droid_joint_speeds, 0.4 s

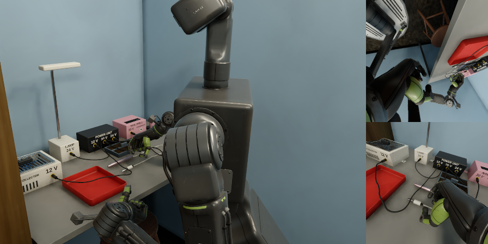R joints -17 20 35 124 47 -75 19, 362 -376 51, 20 42 -89, 91 -41 0, 16, tips 17 25 106, 17 69 108, 6 43 74, -10 40 66, -21 39 59. L joints -16 13 -17 130 65 -79 128, 259 -32 98, 11 -97 19, 12 21 97, 14, tips 17 -27 106, 17 -67 107, 7 -44 74, -10 -41 66, -22 -39 59. Torso joints 426. Base. Camera -28 733 624, 16 -93 -33, -98 -18 2

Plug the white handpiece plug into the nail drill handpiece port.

[0.00, -0.02, -0.03, 0.00, -0.03, 0.02, 0.00, 0.83, 0.000, 0.000, 0.000, 0.000, 0.000, 0.000, 0.000, 0.000, 0.000, 0.000, 0.000, 0.000, 0.000, 0.000, 0.000, 0.00, 0.00, 0.00, 0.00, 0.00, 0.00, 0.00, 0.85, 0.000, 0.000, 0.000, 0.000, 0.000, 0.000, 0.000, 0.000, 0.000, 0.000, 0.000, 0.000, 0.000, 0.000, 0.000, 0.000, 0.000, 0.000, 0.000]
